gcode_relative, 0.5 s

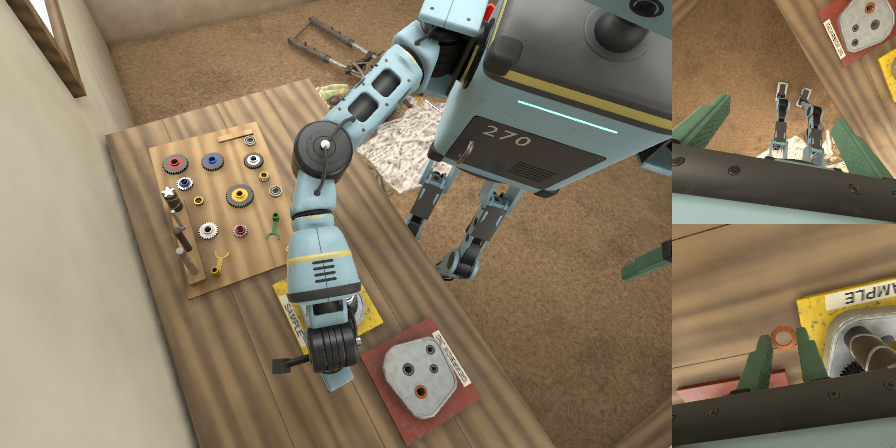R 616 -243 832, 0 0 -100, -67 -75 0, 27. L 395 178 1181, 0 0 -100, 0 -100 0, 110. Base. Camera 724 -252 1624, -47 -9 -88, -34 93 9

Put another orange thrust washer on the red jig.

T1 G91 G1 X-36.2 Y116.0 Z6.2 A0.0 B0.0 C0.0 S0.3
